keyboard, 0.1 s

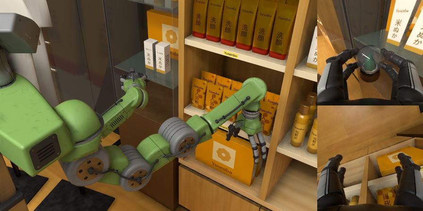R 293 852 938, 0 100 0, -53 0 85, 126, tips 18 -74 147, 18 74 147, -18 74 147, -18 -74 147. L -146 790 1353, -13 21 97, 99 0 13, 47, tips 19 31 146, 18 -32 146, -18 -30 146, -18 30 146. Camera 1638, -2 57 82, 100 3 0

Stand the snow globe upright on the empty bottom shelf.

R> f9 L> f10 x15
